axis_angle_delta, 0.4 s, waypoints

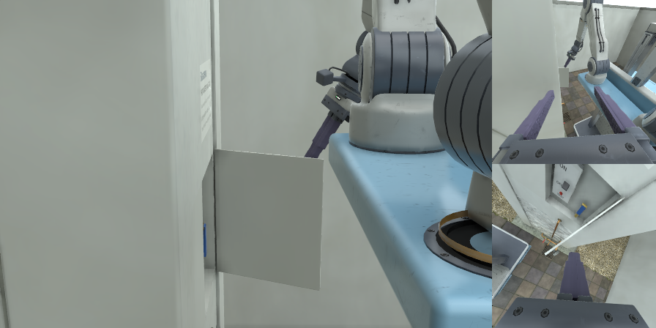R 365 -534 1163, 49 -6 -87, 40 -87 29, 0. L 553 53 1497, -39 -82 -43, -92 37 14, 80. Camera 468 572 1419, 3 -97 -24, -100 -3 -1

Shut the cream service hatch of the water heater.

right position: 0.0 0.1 -1.2; rotation: 0.60 0.58 -0.54 2.2
left position: 0.0 0.0 0.0
